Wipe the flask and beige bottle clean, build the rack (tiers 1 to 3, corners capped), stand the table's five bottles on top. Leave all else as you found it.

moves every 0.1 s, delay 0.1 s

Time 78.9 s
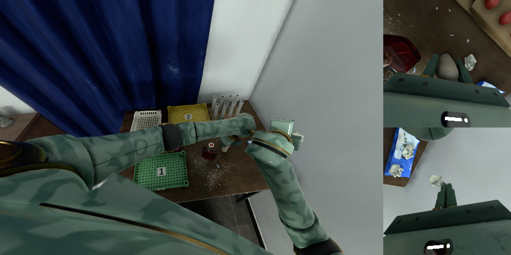C553 R578589312570547554502424565002e574607236 L542649335489598518586500552042e478585305 E524553

hold
L500500500500500500496
hold
L500499500500500500496
L500499500500500500505
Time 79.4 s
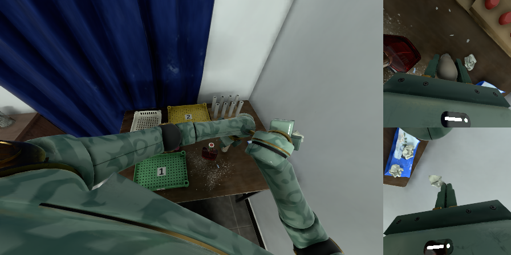C553 R578589312570547554502424565002e574607236 L542649335489598518586500552038e478586305 E524553

R499498501 L500497500
R494489505500498500500 L500483501498502496505
R487480511500494499500 L499467504496506491500
R474478518501488497500 L496454512493511483500
R462483522502482496500e508488519 L493448518490515477500
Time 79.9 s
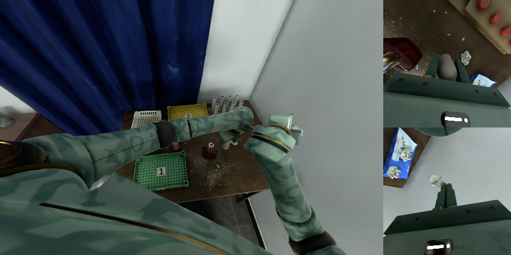C553 R574583315568546558497424564002e572606240 L542640336499599514588494546036e474586308 E524553

R453492523502476495500 L492447520490516473505
R446502521501471494500 L492446520492517471500
R444512515500469493500 L491445519494516470500
R444518510500469493500 L489445518495514471500
R443524508499470493500e527479511 L489450514496510476500
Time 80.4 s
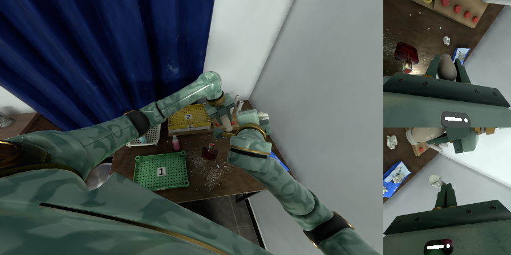C553 R547583325539538584460425553002e580599247 L537612347549587493586454524035e451584317 E524553

R446527507498472493500 L490460509498507484500
R456525507498479495500 L494476504499504491500
R467518508498486497500 L498491501
R481509506
R493503502
